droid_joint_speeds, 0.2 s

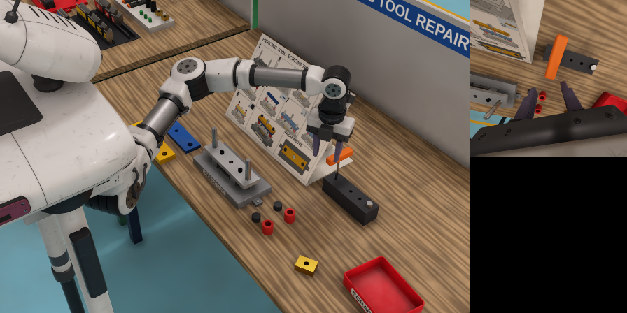R joints -34 102 86 86 78 95 98, 796 -94 174, -1 -1 -100, 49 -87 0, 46. Torso joints 664. Base. Camera -26 -871 1140, 42 62 -66, 82 -57 -1

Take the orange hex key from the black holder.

[0.31, -0.08, 0.01, -0.71, 0.13, 0.08, 1.71, 0.58, 0.000, 0.000, 0.000, 0.00]
